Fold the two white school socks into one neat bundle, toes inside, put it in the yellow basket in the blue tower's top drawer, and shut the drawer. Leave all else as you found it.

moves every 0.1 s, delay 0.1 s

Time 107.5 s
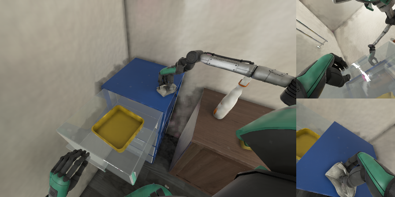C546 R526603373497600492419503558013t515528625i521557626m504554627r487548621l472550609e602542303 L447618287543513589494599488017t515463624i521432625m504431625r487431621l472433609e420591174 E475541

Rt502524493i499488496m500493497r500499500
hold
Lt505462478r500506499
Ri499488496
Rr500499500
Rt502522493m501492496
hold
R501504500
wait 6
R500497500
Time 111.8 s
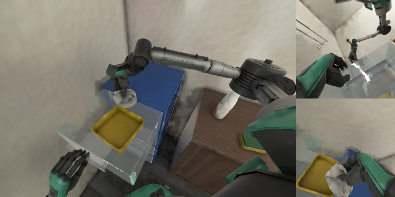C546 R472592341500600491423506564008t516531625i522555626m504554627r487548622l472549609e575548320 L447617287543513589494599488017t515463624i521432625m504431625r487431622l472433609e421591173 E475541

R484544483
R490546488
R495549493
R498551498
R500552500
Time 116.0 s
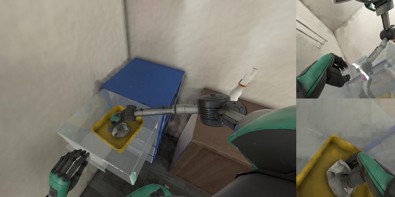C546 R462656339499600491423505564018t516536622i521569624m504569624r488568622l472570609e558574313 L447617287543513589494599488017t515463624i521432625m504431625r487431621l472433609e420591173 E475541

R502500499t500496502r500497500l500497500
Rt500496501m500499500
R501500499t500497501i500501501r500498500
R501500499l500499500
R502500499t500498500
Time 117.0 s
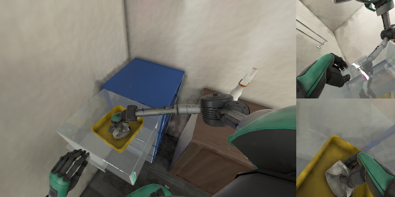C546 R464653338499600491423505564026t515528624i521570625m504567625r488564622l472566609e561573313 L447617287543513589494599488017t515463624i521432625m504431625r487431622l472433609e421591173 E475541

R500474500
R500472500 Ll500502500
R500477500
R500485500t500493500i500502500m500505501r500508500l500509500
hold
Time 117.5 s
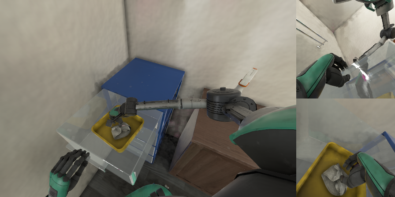C546 R464641338499600491423505564028t515527624i521570625m504568625r488565622l473568610e564569315 L447617287543513589494599488017t515463624i521432625m504431625r487431622l472433609e421591173 E475541

R500498500i500502500r500507500
hold
hold
hold
R496502498500501500500t500504500i500497500m500496500r500497500l500498500
R492504496500503500500t500503500i500499500m500499500r500495500l500496500
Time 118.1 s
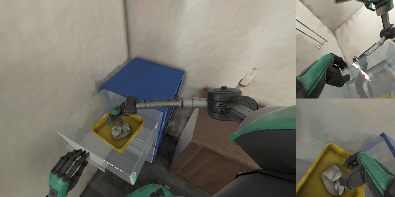C546 R463641338499600491424505564034t515522624i521571625m504571626r488572622l473574609e563569315 L447617287543513589494599488017t515463624i521432625m504431625r487431622l472433609e421591173 E475541

R488508493500506500500t500509498i500496499m500497499r500496500e487506499
R486511491500507499500t500501500i500499500m500499500
R487513492501505500500t500505499i500497499m500497499
R492515494501503500500t500498501i500500501m500498500r500498500l500498500
R496513497500502500500t500502500i500497500m500495500r500495500l500495500
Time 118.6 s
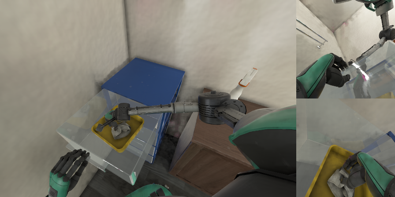C546 R457647334499600491430505571025t515528624i521568625m504567625r488567622l473570609e557573313 L447617287543513589494599488017t515463624i521432625m504431625r487431622l472433609e421591173 E475541

R499510499t500502501i500497501r500495500l500495500
R500506500t500503500i500495500m500495500r500495500l500495500
Rt500504500i500495500m500495500r500495500l500494500
Rt500504500i500494500m500495500r500495500l500494500
Rt500504500i500495500m500495500r500495500l500494500
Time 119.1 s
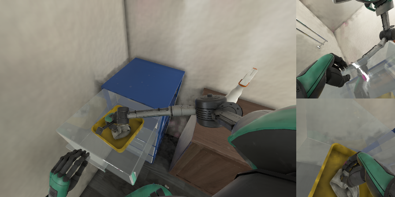C546 R457650334499600491431506572014t515532624i521561626m504560625r488559622l472561610e555575312 L447617287543513589494599488017t515463624i521432625m504431625r487431622l472433609e421591173 E475541

Rt500504500i500494500m500495500r500495500l500494500
Rt499504500i500494500m500495500r500495500l500494500
Rt499504500i500494500m500495500r500495500l500494500
Rt500504500i500494499m500495500r500495500l500494500
Rt500505500i500493499m500495500r500494500
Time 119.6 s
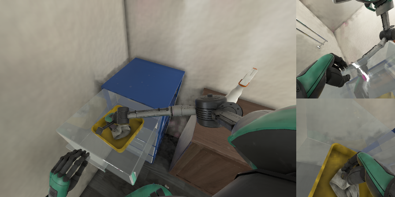C546 R457650334499600491431505572000t515537625i521553626m504552626r488551622l472551610e555575312 L447617287543513589494599488017t515463624i521432625m504431625r487431622l472433609e421591173 E475541

Rt500506500m500494500
Rt500507499i500494498
Rt501508497i499495498m500497498
Rt501515495i499492497m500495497
Rt502521492i498489496m500493496
Rt502522492i499489496
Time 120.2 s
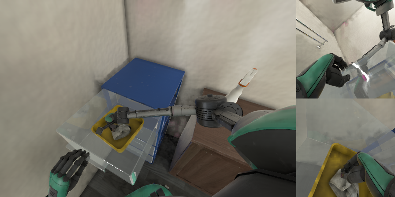C546 R457650334499600491431505572000t515538625i521550626m504550626r488547622l472549610e555575312 L447617287543513589494599488017t515463624i521432625m504431625r487431622l472433609e421591173 E475541

hold
hold
Rt502521492i498489495
hold
R501497499500499500500
R502494498500498500500
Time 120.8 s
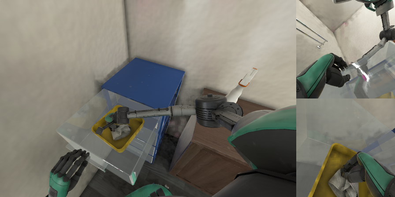C546 R457650334499600491430506572000t516541625i523551626m503549626r488547622l472549610e556575312 L447617287543513589494599488017t515463624i521432625m504431625r487431622l472433609e421591173 E475541

R505492496500496500500
R508491494500494500500
R509492495500494500500
R508495495500495500500
R504498497500497500500
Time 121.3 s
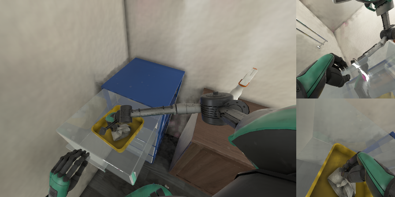C546 R461646332500600491425505565000t516541625i523551626m503549626r488547622l472549610e561572313 L447617287543513589494599488017t515463624i521432625m504431625r487431622l472433609e420591173 E475541

R501499499
hold
Lt505463480r501507498l501503499
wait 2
R502498501500499500500
R504495501500498500500 Lm500511497l500504499
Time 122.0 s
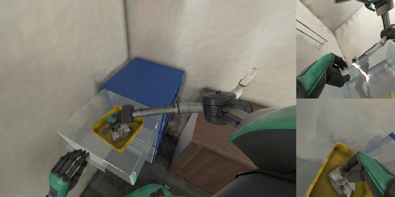C546 R462645331500600492423505564000t516541625i523551626m503549626r488547622l472549610e562571314 L447617287543513589494599488017t515463624i521432625m504431625r487432622l472434609e421591173 E475541

R508494500500497500500
R512494498499495500500
R515497497499494500500
R516500495500494500500
R514504494500494500500
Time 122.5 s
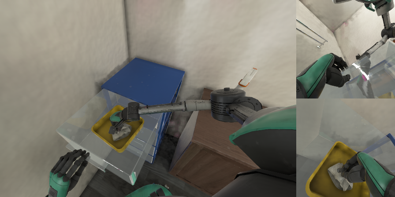C546 R468643330500600491418505557000t515541625i523551626m503549626r488547622l472549610e569568314 L447617287543513589494599488017t515463624i521432625m504431625r487432622l472434608e420591173 E475541

R510508494500494500500
R505510495500496500500
R499511496
R497509497500499500500
R497506498
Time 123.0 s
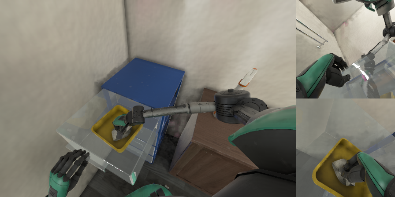C546 R470648327501600491414505551000t515541625i523551626m503549626r488547622l472549610e570569313 L447617287543513589494599488017t515463624i521432625m504431625r487432622l472434608e420591173 E475541

R498503499
hold
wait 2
Rt501517493i497490496m502495497r500501500l500501500
Rt501507497i498498499m501503499r499508500l499507501
Rt500494500i499510501m501512500r499517502l499513500
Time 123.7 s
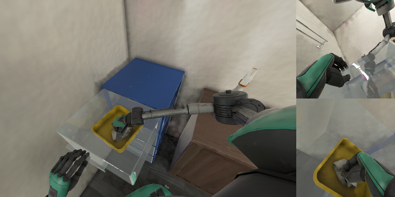C546 R469649327501600491414505551000t515542624i522551626m504550626r488547622l472550610e569570313 L447617287543513589494599488017t515463624i521432625m504431625r487432622l472434608e420591173 E475541

Rt500488500i499513500m500513500r500512500l500513500
Rt500486500i499514499m500512499r501508499
Rt500492500i499506499m500505500r501505499l501506499
hold
Rr500502500
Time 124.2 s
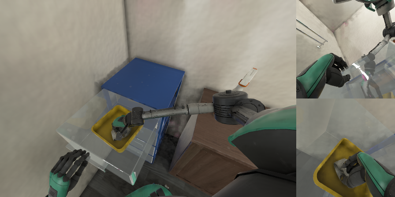C546 R469649327501600491414505551021t515529624i521566625m504565625r488564622l472565609e569570313 L447617287543513589494599488017t515463624i521432625m504431625r487432622l472434608e420591173 E475541

Rt500501500i500499500l500501500
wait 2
R500499500
hold
R499499501
R499499501e499496503
R500498500
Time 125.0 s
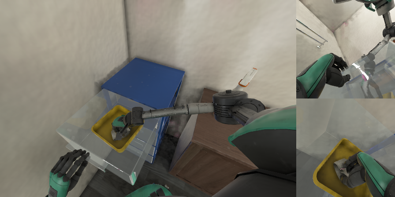C546 R469649327501600491414505551020t515530624i521564625m504564626r488565622l472567609e569569313 L447617287543513589494599488017t515463624i521432625m504431625r487432622l472434608e420591173 E475541

R500496500
R499493500
R498488502500501500500
R495483504500503500500 Lm501512496l501503500
R492480505500506500500
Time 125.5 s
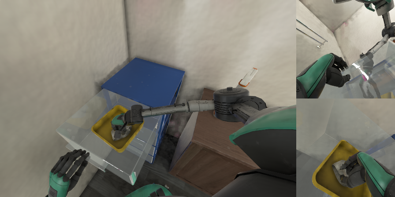C546 R468643328500600491415505553020t515530624i521564625m504564626r488565622l472567609e569567314 L447617287543513589494599488017t515463624i521432625m504431625r487432622l472434608e420591173 E475541

R489478507500509500500
R488480508500509500500
R490485506499507500500
R494491504500505500500
hold
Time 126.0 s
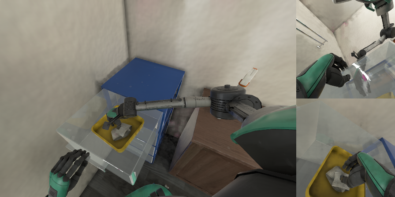C546 R463635331499600491423505564020t515530624i521564625m504564626r488565622l472567609e566567315 L447617287543513589494599488017t515463624i521432625m504431625r487432622l472434609e421591173 E475541

hold
hold
R500499500
R500497500
R500490500
R501481501
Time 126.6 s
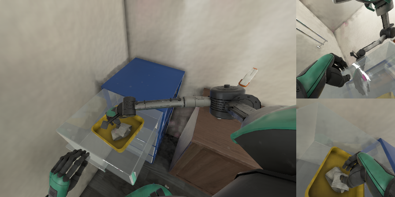C546 R463633331499600492423505564020t515530624i521564625m504564626r488565622l472567609e566566316 L447617287543513589494599488017t515463624i521432625m504431625r487432622l472434609e420591173 E475541

R502469502
R502460502e506481507
R502455502e505479508
R504454502e506480507
R507455502
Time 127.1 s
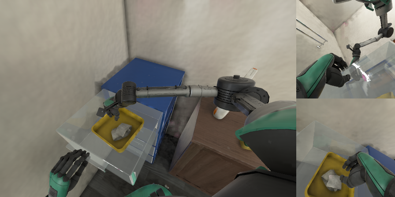C546 R465612332499600492423504564020t515530624i521564625m504564626r488565622l472567609e569558319 L447617287543513589494599488017t515463624i521432625m504431625r487432622l472434609e421591173 E475541

R512457502499500500500 L500500501
R521463502 L502500504
R529469503 L505500511
R533473503 L511501522
R532478504 L516501532
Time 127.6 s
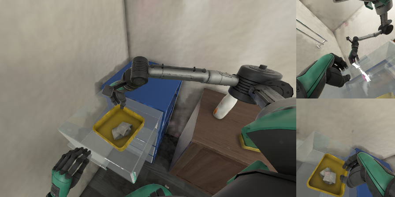C546 R477593333499600492423504564020t515530624i521564625m504564626r488565622l472567609e581549317 L449617291543513589494599489016t515463624i521432625m504432625r487432621l472434609e422593177 E475541

R524484504 L520501542
R515491502 L523501548
R507496501 L525501551
L525501551
L525501551
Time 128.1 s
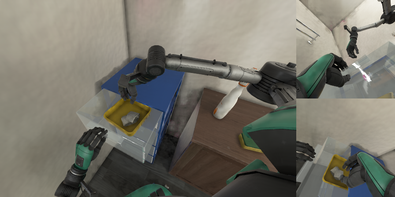C546 R484588334499600491423505564020t515530624i521564625m504564626r488565622l472567609e588545314 L461617315543512589494599489016t515463624i521432625m504432625r487432621l472434609e429602196 E475541

L525501551
R500501501 L525501551i500521493r500506499l499503500
L524501549
L522501545
L519501538t505463480l500502500
